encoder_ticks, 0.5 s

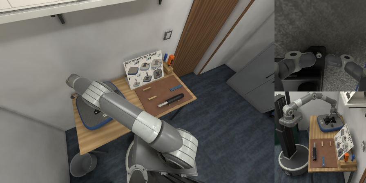R joints -67 71 -14 54 -3 62 -3, 433 641 89, 7 3 -100, 75 66 7, 16, tips 0 -21 158, 30 125 157, 0 18 160, -30 125 157. Torso joints 856. Base. Head 5 57. Camera 9 164 931, 54 5 -84, 9 -100 0
1284,2855,1890,2666,2011,2748,2015,16,0,-21,158,30,125,157,0,18,160,-30,125,157,856,0,0,2048,2105,2702

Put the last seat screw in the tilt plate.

1278,2771,1880,2692,1981,2819,1997,20,0,-22,158,30,125,157,0,20,160,-30,125,157,856,0,0,2048,2105,2702
